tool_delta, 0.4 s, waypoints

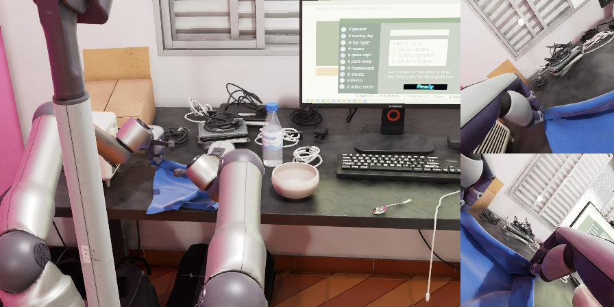R -59 867 1703, 16 80 57, 21 -59 78, 0, tips 17 43 137, 23 57 138, 5 56 139, -12 53 133. L -252 860 1780, 3 93 36, -8 36 -93, 0, tips 15 -41 138, 23 -55 138, 6 -55 139, -12 -53 134. Camera 1675, -2 43 90, 100 5 0

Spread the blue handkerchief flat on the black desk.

R505515533494500499501t504533485i499482491m500488493r500500500 L502470541501500500501t505464484i498521490m500512493r499499500
